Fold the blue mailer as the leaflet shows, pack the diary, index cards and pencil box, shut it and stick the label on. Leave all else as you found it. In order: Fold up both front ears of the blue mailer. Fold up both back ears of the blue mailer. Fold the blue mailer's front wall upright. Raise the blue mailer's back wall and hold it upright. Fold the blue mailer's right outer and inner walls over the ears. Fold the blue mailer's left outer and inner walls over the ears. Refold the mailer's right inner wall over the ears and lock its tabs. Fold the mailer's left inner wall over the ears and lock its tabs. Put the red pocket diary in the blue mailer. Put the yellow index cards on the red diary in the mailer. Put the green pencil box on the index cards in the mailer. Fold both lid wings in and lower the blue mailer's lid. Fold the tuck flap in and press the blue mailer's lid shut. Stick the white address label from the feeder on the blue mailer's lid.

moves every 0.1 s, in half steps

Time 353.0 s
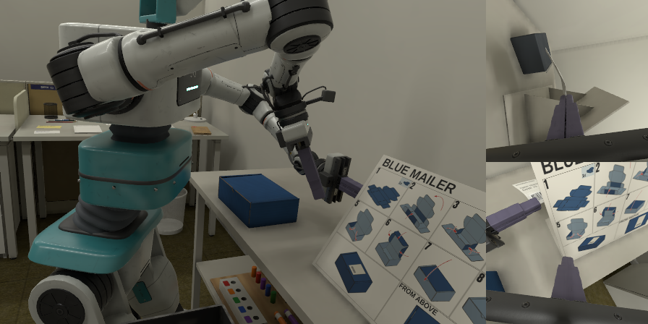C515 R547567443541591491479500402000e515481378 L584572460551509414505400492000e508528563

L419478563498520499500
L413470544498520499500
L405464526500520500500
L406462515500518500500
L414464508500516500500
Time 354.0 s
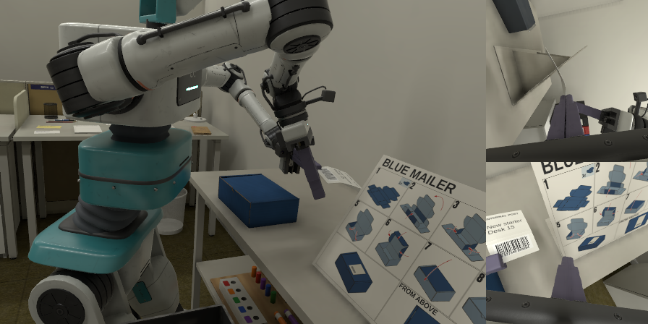C515 R547567443541591491479500402000e515481378 L549559470530508405502400492000e486513581

hold
hold
hold
B499500503
B495500513
B489500527
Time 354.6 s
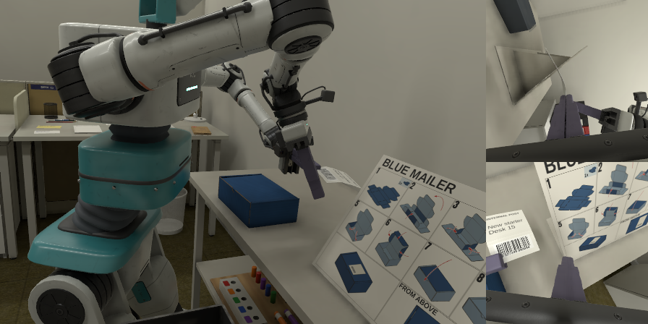C515 R547567445541591492481500402000e515481380 L548559472531508405503400492000e483513581

R498498503 L498498503 B483499541
B479499552
B476499561
L499500502 B473498568
R499500502 B472498571
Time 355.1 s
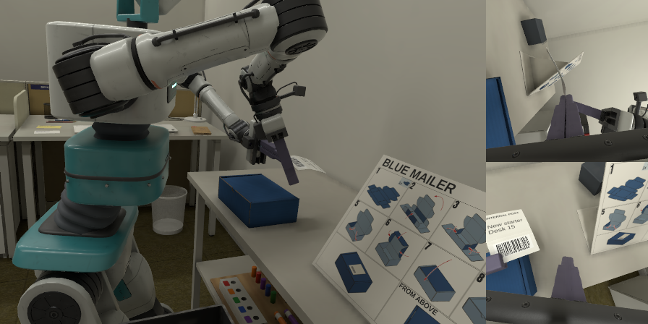C515 R533567468542591500502500400000e516481398 L529559495550508414504400493000e443513588

B472498571
B473498569
B475499563
R501500498 B478499555
L501500498499500502500 B482499544
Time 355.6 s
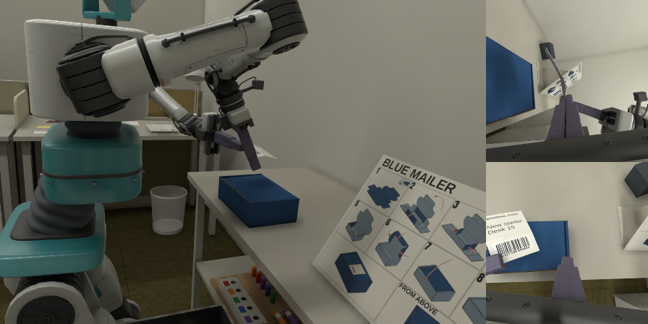C515 R511566492541591511527500404000e512481419 L501559516570508429505400494000e394513585

B488499532
L504500498 B493500519
R503502500
R501500498
R501500498
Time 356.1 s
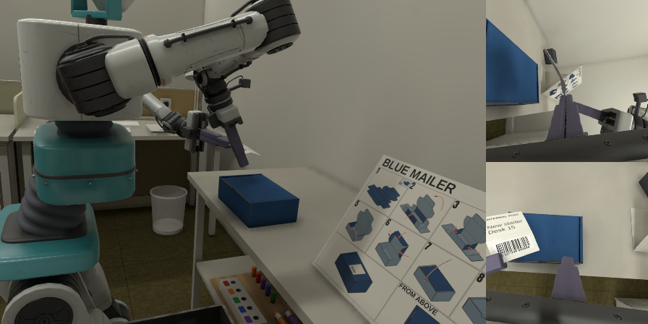C515 R505567496540591514533500406000e511481424 L493559521575508434506400495000e382513582

hold
R500500500 L500500500
hold
hold
R509502509496486499500 L495520482500512500500
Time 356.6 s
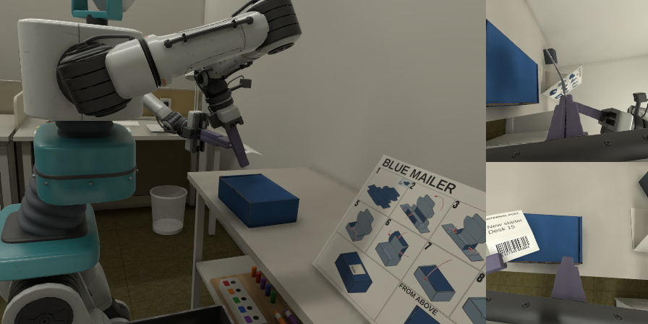C515 R505567496540591514533500406000e511481424 L493559520575508434506400495000e382513582

R514502518490470500500 L494542467500526500500
R519504521489464502500 L504550466500530500500
R519504521489466502500 L515550472500532500500
R518502520488466499500 L529542484500532500500
R518502520490464500500 L541532497500530500500
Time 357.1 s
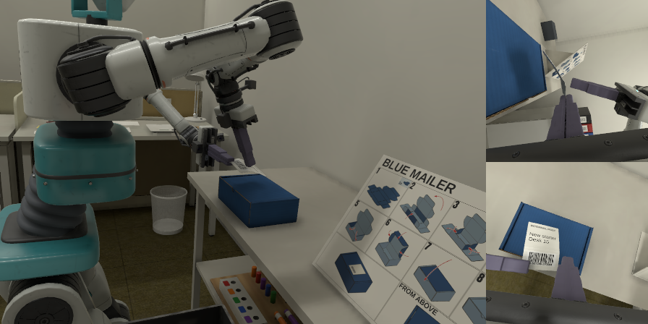C515 R510567501535592516560491421000e512483424 L496571513553507416504400494000e405517581

R518504520490464500500 L545520505500528500500
R516504519490466500500 L540514509500524500500
R516504519490466500500 L523506506501514498500
R518502520488466499500
R518502520488466499500
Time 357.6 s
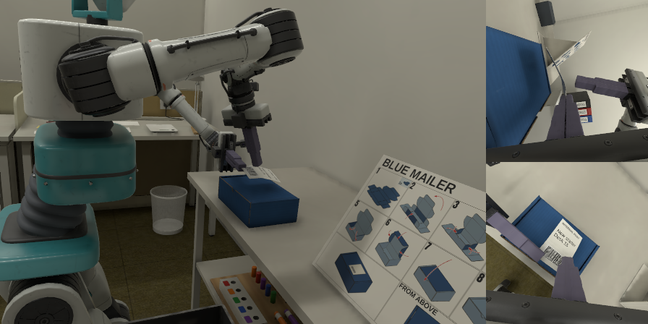C515 R515568507529594517583484446000e513487425 L504574514537507408503400493000e422520576

R516504519490464500500 L500500503
R519504518490464500500
R519504518488466499500
R517502517488466499500
R517502517489466502500
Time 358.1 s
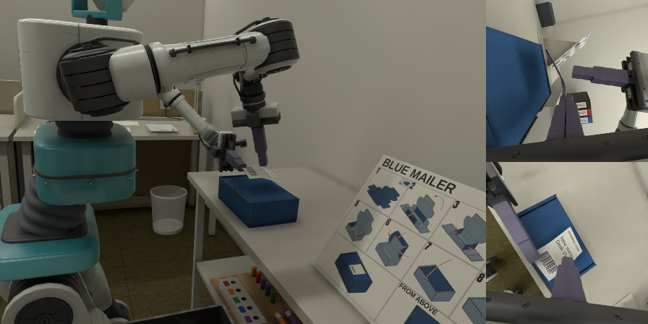C515 R520569512524596515595480478000e512490429 L504574514538507408502400493000e422520576

R519502518490466500500
R518504520490464500500
R519504518488464499500
R517504517488466499500
R519502518490466500500
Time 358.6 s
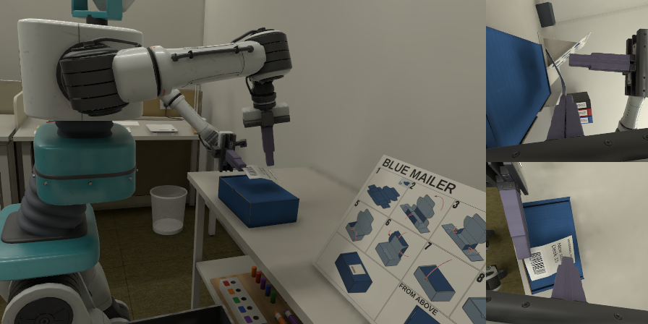C515 R525570517519598511597480513000e510495435 L504574514538507408503400493000e422520576

R519502518490464500500
R519504518488464499500
R517502517488468499500
R510500510496480499500
hold
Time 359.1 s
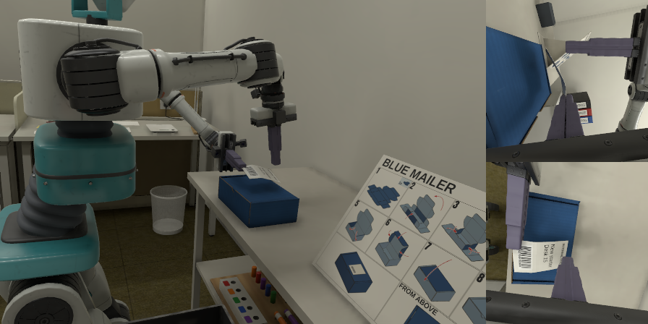C515 R529571521515599507589483542000e506498442 L504574515538507408502400493000e422520576

hold
R500500500
R500504500 L500504500
R503526500 L501522498
R504550498 L501538498
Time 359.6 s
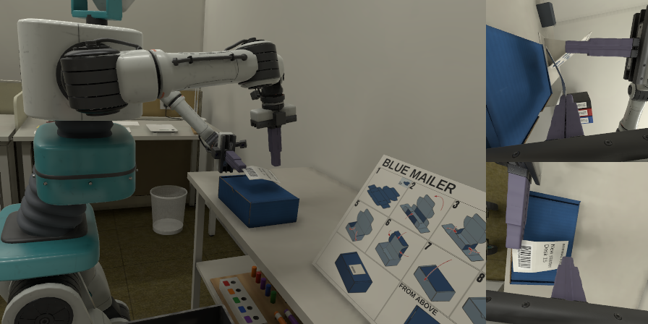C515 R529573521516598508589482542000e506500442 L504576514538507408502400493000e422521575

R503560500 L503542500
R500560500 L506534502
R500550500 L504518501
R500536500
R499526502
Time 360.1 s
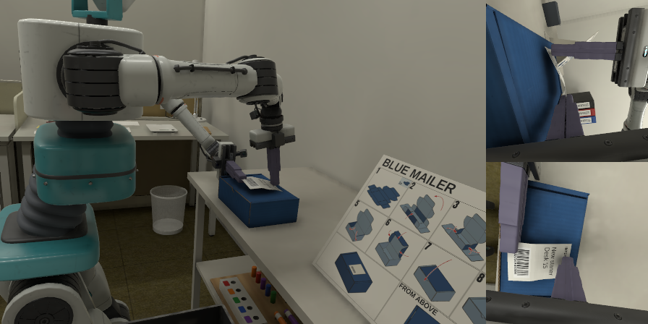C515 R530587521516598508589482542000e506507443 L505583514538507408502400493000e425526573

R500518500 L500500500500500500512
hold
hold
L496496495
hold
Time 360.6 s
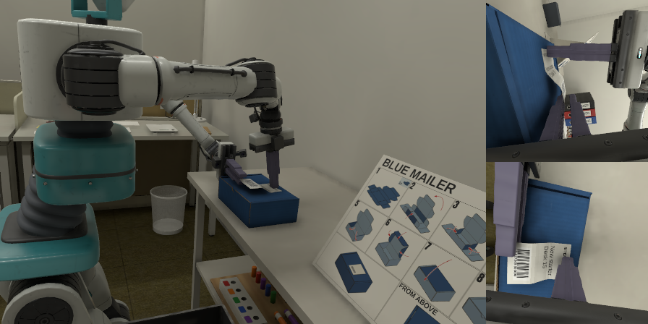C515 R530589521516598508589482542000e506508443 L505583514538507408503400493012e425526573

R500506500
L499500504
L492498521
L483496542
L476488559
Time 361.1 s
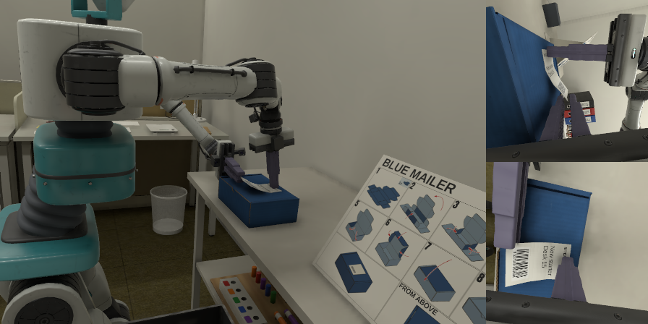C515 R530589521516598508589482542000e506508443 L503583519538507408502400493012e424525574

R500504500 L469480569500500500540
R498496499 L460466570499502502540
R491488496 L454454568499502502540
R475490487 L454448565500500500540
R464500482 L453448563500500500537
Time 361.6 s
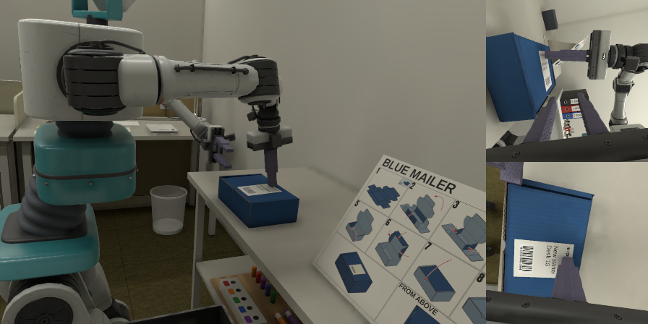C515 R527588520516598508589482542000e507506441 L492572538538507408503400493052e413518579

R475510487 L456452559
R491516496 L459456554
R498512499 L467462547
R498504499 L472470539
R495496497 L484484523
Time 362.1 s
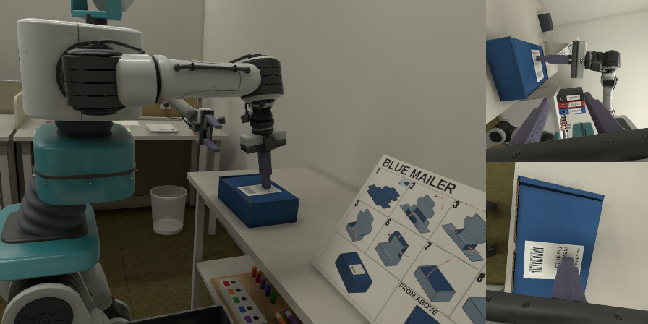C515 R524589518516598508589482542000e508506439 L482562551538508408503400493070e403512582

R489488495
R475490490
R463500483e506484492
R473512486
R492516494
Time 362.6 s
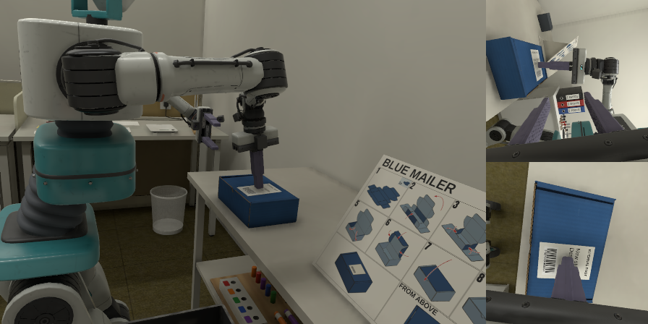C515 R517589515516598508589482542000e510503437 L480560553538507408503400493070e403512582

R498512499
R499504502
R496496499
R491488496
R475490490
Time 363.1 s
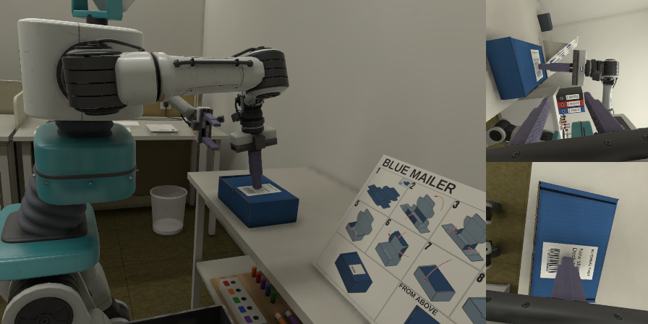C515 R516588514516598508589482542000e510503437 L480561553538507408503400493070e403512582

R463500483
R475512487
R491516496
hold
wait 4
L502500501
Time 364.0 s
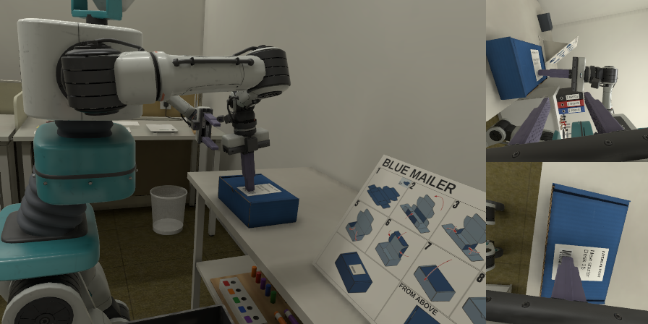C515 R511590512516598508589482542000e511502435 L480560553538507408503400493070e403512582

hold
hold
hold
R500482500
R498456499
R502432497 L500500500
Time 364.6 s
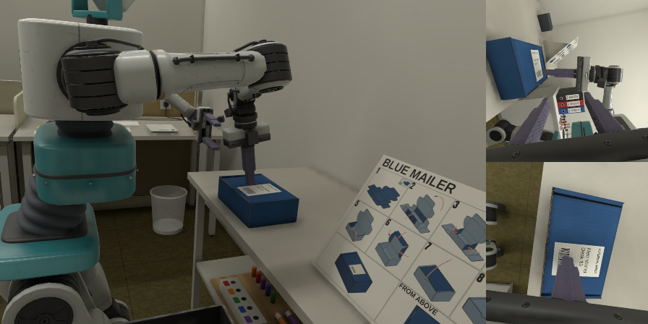C515 R511583512516598508589482542000e511499435 L481560553538507408503400493070e403512582

R504424488497500500540
R509428460497500500540
R516438433500500500540
R521444419500500500540
R521448419499500502540
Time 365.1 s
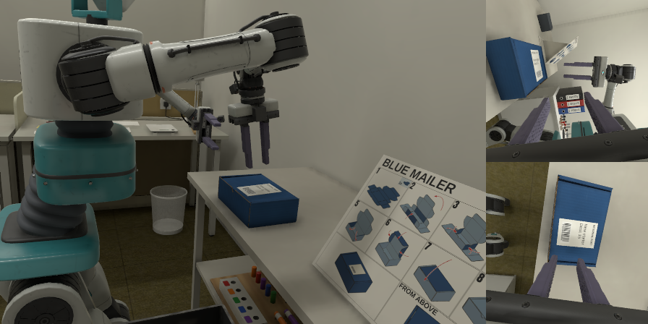C515 R515565497516598508589482542050e515489420 L481560553538507408503400493070e404512582

R519452425499500502530e511468419
R518454429
R514460439
R512470452
R507484473
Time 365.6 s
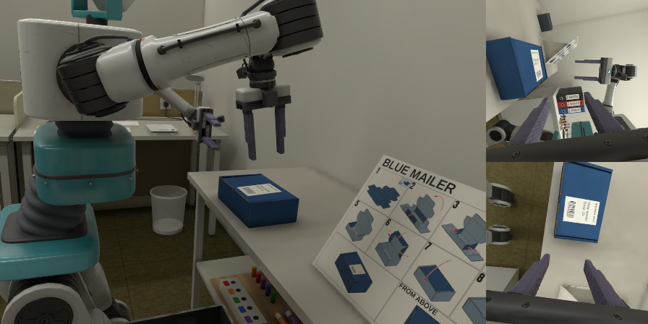C515 R518555481516598508589482542070e517482401 L481560553538507408503400493070e404512582

hold
hold
hold
hold
hold
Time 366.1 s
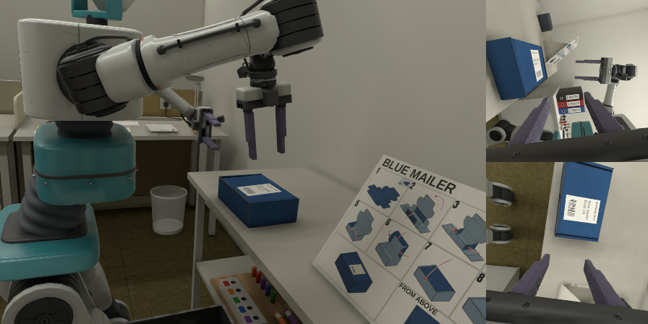C515 R519554480515599507589483542070e516482401 L481560553538507408503400493070e403512582

hold
hold
hold
hold
hold
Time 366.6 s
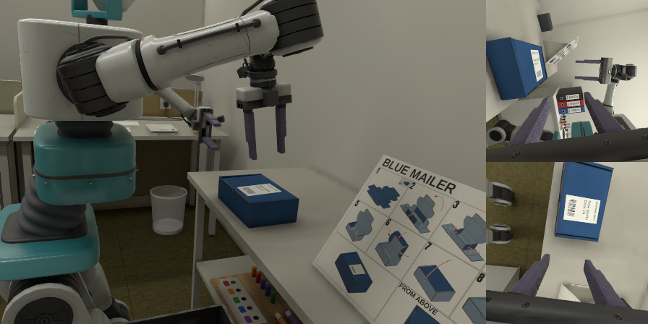C515 R519554480515599507589483542070e516482401 L481560553538507408503400493070e403512582

done
